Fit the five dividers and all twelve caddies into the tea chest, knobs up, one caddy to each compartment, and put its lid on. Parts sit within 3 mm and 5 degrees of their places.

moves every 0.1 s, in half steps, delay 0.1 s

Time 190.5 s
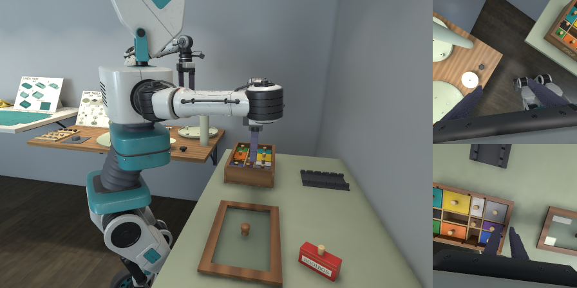C519 R537596479500600501490501401030e530529406 L463557598500600500546500411128e393509617

R528500392497472501500e446512415
R528502392497472501500e443512425
R527500394498472499500e438512429
R527500394498472499500e438510438
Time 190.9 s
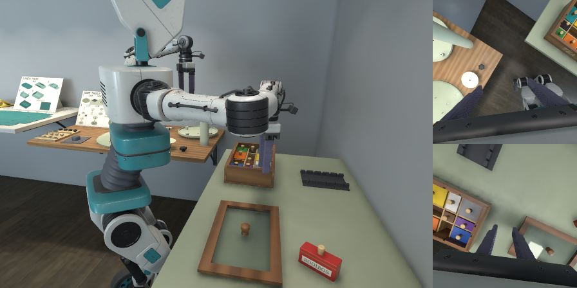C519 R543596455500600501511501401042e517532387 L463557598500600500546500411128e393509617

R528500392498472499500
R528502392499472502500
R528502392499472502500
R527502394498472499500
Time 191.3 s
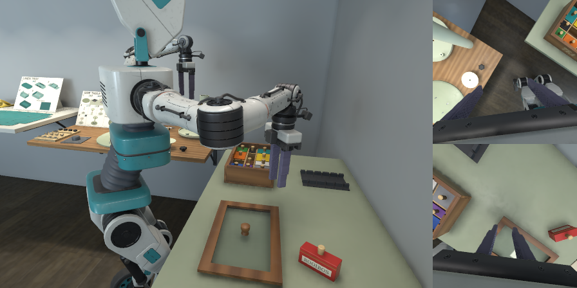C519 R549596431499600501532501405042e503534374 L463557598500600500546500411128e393509617

R527502394498472499500
R528500392498474499500
R528500392498474499500
R527502394498472499500
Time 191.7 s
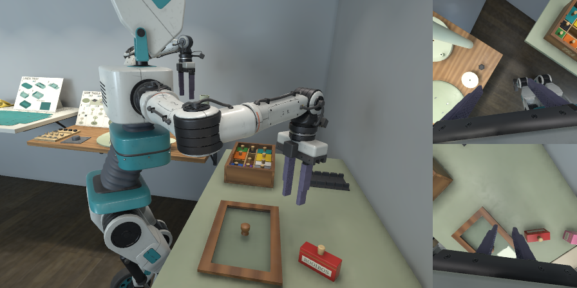C519 R556596407499600501551501414042e493536368 L463557598500600500546500411128e393509617

R527502394498472499500
R526500403498474499500e489506499
R522500414498478499500e497506501
R518500434498484499500e499502502
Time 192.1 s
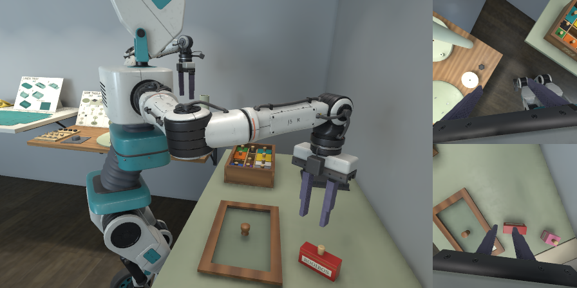C519 R561596385499600501567501426042e489536366 L463557598500600500546500411128e393509617

R513500452498492499500e501498503
R508500477498496499500e501500503
R503500495
R500500500498500499500
